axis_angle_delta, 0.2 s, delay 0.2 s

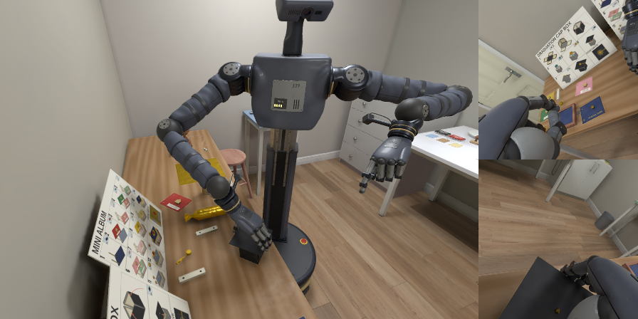R 470 -78 87, -6 3 -100, 24 97 2, 96, tips 15 -18 120, 20 110 123, 4 107 125, -13 108 121, -28 101 104. L 454 259 333, 24 4 -97, -75 64 -16, 0, tips 33 -78 95, 29 -110 121, 5 -40 64, -9 -38 59, -21 -38 54. Base. Camera 1036 -13 711, -85 -17 -49, -19 98 0

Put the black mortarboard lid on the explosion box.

right position: 0.5 -0.8 0.0; rotation: 0.87 0.49 -0.04 11.2; thumb: -0.1 0.6 0.2; index: 0.0 -0.6 0.2; middle: 0.0 -0.4 0.1; ring: 0.0 -0.2 0.1; little: 0.0 0.0 0.0
left position: 0.0 0.0 0.0; index: 0.0 -0.1 0.0; middle: 0.0 0.0 0.0; ring: 0.0 0.0 0.0; little: -0.1 0.0 0.0
base: 0.0 0.0 0.0
